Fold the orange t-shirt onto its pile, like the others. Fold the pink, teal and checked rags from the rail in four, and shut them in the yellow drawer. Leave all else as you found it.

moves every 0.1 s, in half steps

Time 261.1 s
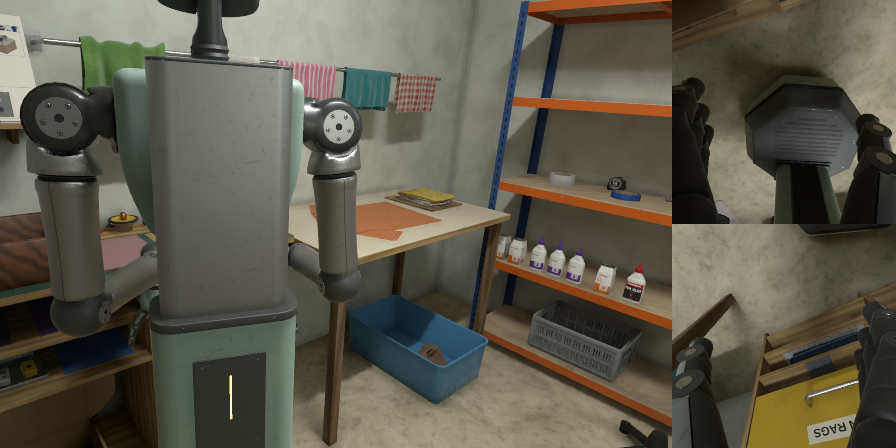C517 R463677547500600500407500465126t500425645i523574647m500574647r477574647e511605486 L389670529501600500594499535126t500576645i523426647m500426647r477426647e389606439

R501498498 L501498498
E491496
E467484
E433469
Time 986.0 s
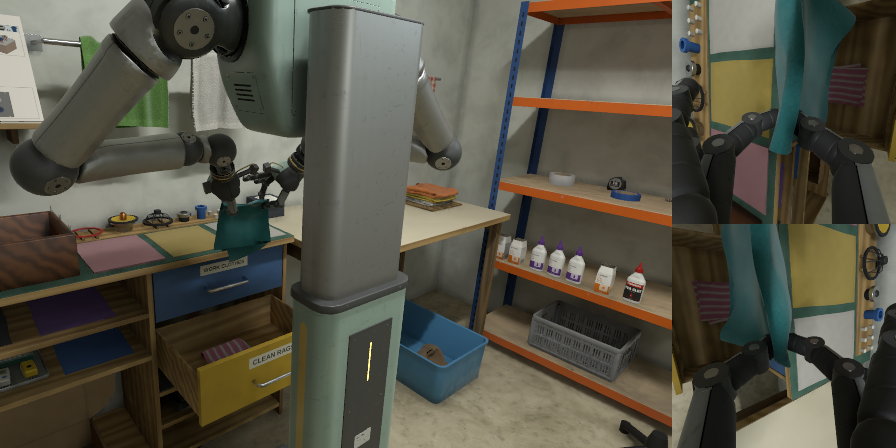C517 R455582566439577519446442561000t500489644i523588640m500507645r477588641e578537556 L434581547493576565553558438001t500510644i523423645m500491646r477413641e381538439

B504476482
B505467475
B507459468
R506500502 B507451462
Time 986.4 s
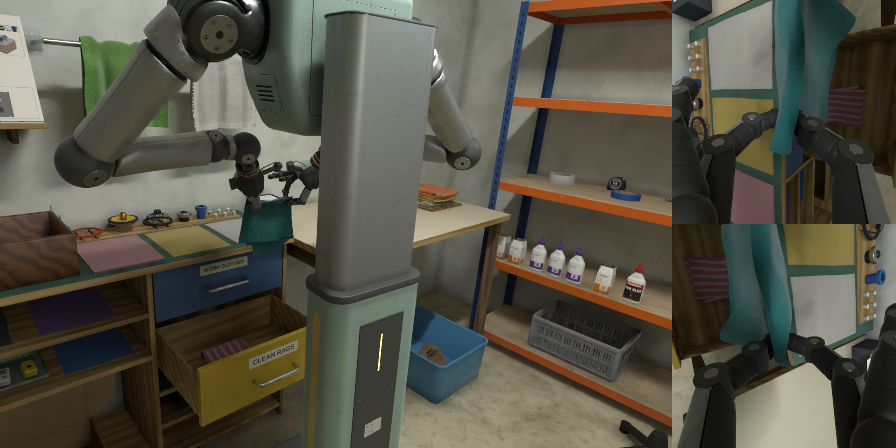C517 R474582581441577524451442565000t500489644i523588640m500507645r477588641e593537560 L451581564499576565548558434001t500510644i523423645m500491646r477413641e388538458

B508444457
B508440453
B509438450
B509433447
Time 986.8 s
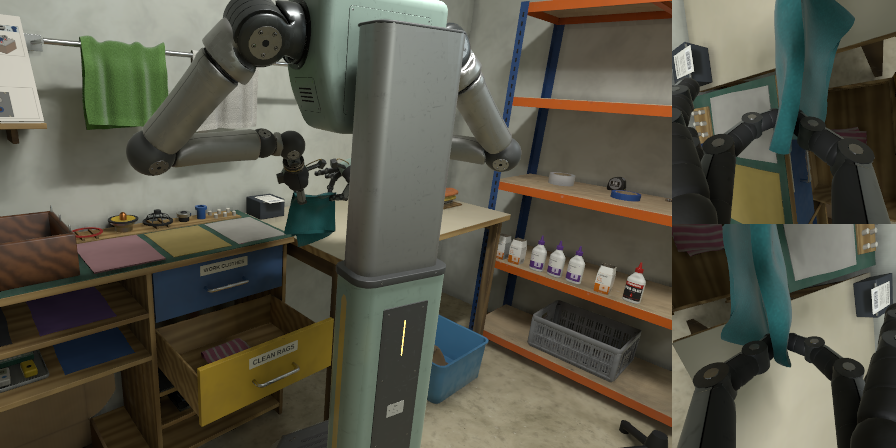C517 R504582600445577531460442571000t500489644i523588640m500507645r477588641e622537565 L479581586507576565539558428001t500510644i523423645m500491646r477413641e405538493

B509433448
B508434448
B508435449
B508439452
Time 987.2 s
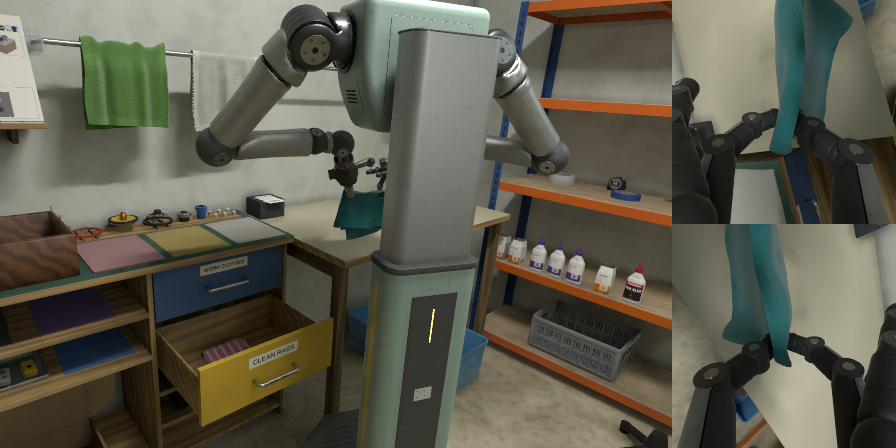C517 R550582621451577540473442577000t500489644i523588640m500507645r477588641e656537565 L523581612518576563526558423001t500510644i523423645m500492646r477413641e430538529

B508443455
B507448459
B507456465
B506464471
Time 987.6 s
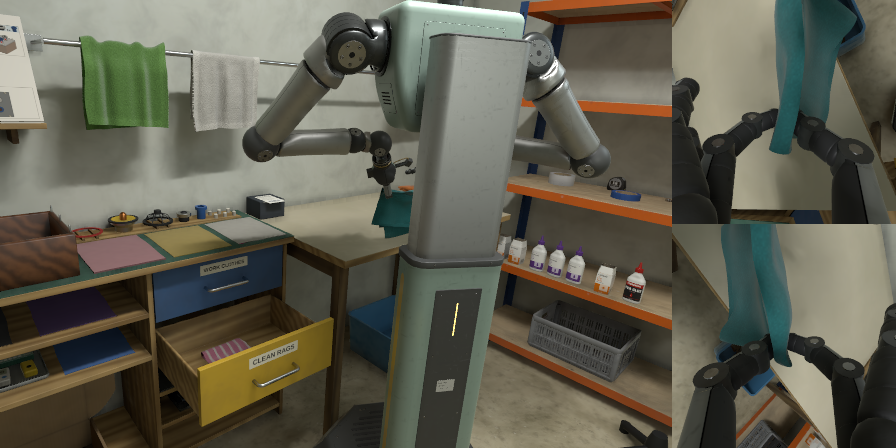C517 R582582630456577546482442580000t500489644i523588640m500507645r477588641e682537562 L554581624525576560517558420001t500510644i523423645m500492646r477413641e453538554

B504473478
B503481486
B502491493
hold
